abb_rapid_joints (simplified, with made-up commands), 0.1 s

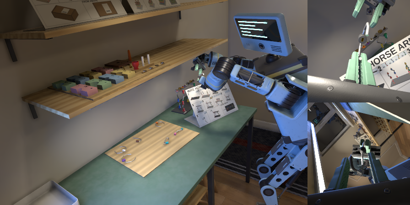R joints 99 55 -61 69 -31 86 46, 555 -284 374, -4 96 -26, -50 -25 -83, 36. L joints 141 -1 -128 101 -16 -40 106, 537 -183 333, 59 -80 -13, -67 -38 -64, 4. Torso joints 443. Base. Camera 315 1460 916, 31 -86 -40, -95 -29 -12
T_ROB_R: MoveAbsJ [99.2,54.8,-61.2,68.5,-30.6,86.4,46.0], v10, fine, tool0;
T_ROB_R: g_MoveTo 36.4;
T_ROB_L: MoveAbsJ [141.5,-0.7,-128.3,101.2,-15.9,-40.0,105.8], v10, fine, tool0;
T_ROB_L: g_MoveTo 3.7;
Set_torso [442.8];
Set_base [0.0,0.0,0.0];

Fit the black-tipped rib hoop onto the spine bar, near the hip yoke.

T_ROB_R: MoveAbsJ [98.3,55.4,-61.4,71.3,-30.8,84.1,47.1], v150, fine, tool0;
T_ROB_L: MoveAbsJ [141.5,-0.7,-128.3,101.3,-15.8,-40.0,105.8], v10, fine, tool0;
T_ROB_L: g_MoveTo 0.0;
Set_base [0.1,0.0,0.0];
